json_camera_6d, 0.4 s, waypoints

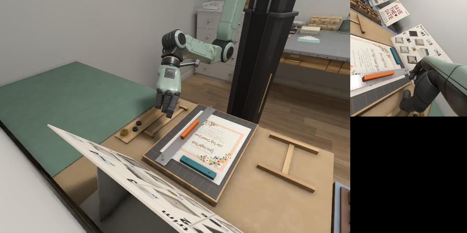R -23 -9 624, -16 88 45, -1 46 -89, 21, tips 22 27 128, 23 82 131, 8 52 90, -13 48 80. Base. Camera 476, -4 -78 -62
{"arm": {"position": [-0.023, -0.009, 0.624], "rotation": [0.987, 0.149, 0.062, -0.013, 0.458, -0.889], "gripper": 0.021, "thumb": [0.022, 0.027, 0.128], "index": [0.023, 0.082, 0.131], "middle": [0.008, 0.052, 0.090], "ring": [-0.013, 0.048, 0.080]}, "base": [0.000, 0.000, 0.000]}

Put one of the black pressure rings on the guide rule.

{"arm": {"position": [-0.060, -0.009, 0.632], "rotation": [0.880, 0.366, -0.303, -0.429, 0.342, -0.836], "gripper": 0.019, "thumb": [0.022, 0.031, 0.128], "index": [0.023, 0.082, 0.130], "middle": [0.008, 0.052, 0.090], "ring": [-0.013, 0.048, 0.080]}, "base": [0.000, 0.000, 0.000]}
